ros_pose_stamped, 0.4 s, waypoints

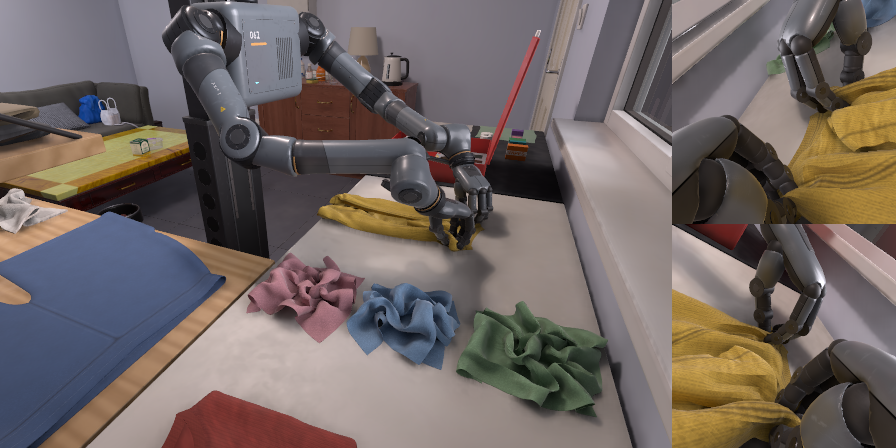R 684 -99 775, 10 14 -98, 52 83 17, 0, tips 17 44 120, 25 59 124, 6 61 124, -13 56 121. L 695 34 776, 13 -14 -98, -73 65 -19, 0, tips 17 -47 120, 25 -60 124, 6 -59 124, -13 -56 121. Base. Camera 840 -844 1199, -46 75 -47, 85 52 0
right_pose: {position: {x: 0.6837, y: -0.0986, z: 0.7752}, orientation: {x: 0.276, y: 0.957, z: 0.082, w: 0.028}}
right_gripper: {position: 0.0000}
right_thumb: {thumb_x: 0.0172, thumb_y: 0.0436, thumb_z: 0.1204}
right_index: {index_x: 0.0246, index_y: 0.0594, index_z: 0.1236}
right_middle: {middle_x: 0.0056, middle_y: 0.0610, middle_z: 0.1238}
right_ring: {ring_x: -0.0134, ring_y: 0.0562, ring_z: 0.1209}
left_pose: {position: {x: 0.6951, y: 0.0341, z: 0.7756}, orientation: {x: -0.406, y: 0.909, z: -0.089, w: 0.031}}
left_gripper: {position: 0.0000}
left_thumb: {thumb_x: 0.0167, thumb_y: -0.0470, thumb_z: 0.1196}
left_index: {index_x: 0.0247, index_y: -0.0600, index_z: 0.1240}
left_middle: {middle_x: 0.0056, middle_y: -0.0589, middle_z: 0.1235}
left_ring: {ring_x: -0.0134, ring_y: -0.0561, ring_z: 0.1213}
base: {forward: 0.0000, left: 0.0000, turn_left: 0.000}

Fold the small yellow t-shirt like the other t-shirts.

right_pose: {position: {x: 0.6819, y: -0.0988, z: 0.7807}, orientation: {x: 0.278, y: 0.955, z: 0.092, w: 0.045}}
right_thumb: {thumb_x: 0.0212, thumb_y: 0.0695, thumb_z: 0.1064}
right_index: {index_x: 0.0226, index_y: 0.0414, index_z: 0.1156}
right_middle: {middle_x: 0.0056, middle_y: 0.0518, middle_z: 0.1198}
right_ring: {ring_x: -0.0135, ring_y: 0.0559, ring_z: 0.1208}
left_pose: {position: {x: 0.6912, y: 0.0345, z: 0.7864}, orientation: {x: -0.408, y: 0.907, z: -0.091, w: 0.050}}
left_thumb: {thumb_x: 0.0217, thumb_y: -0.0710, thumb_z: 0.1066}
left_index: {index_x: 0.0227, index_y: -0.0400, index_z: 0.1160}
left_middle: {middle_x: 0.0056, middle_y: -0.0504, middle_z: 0.1201}
left_ring: {ring_x: -0.0134, ring_y: -0.0555, ring_z: 0.1213}
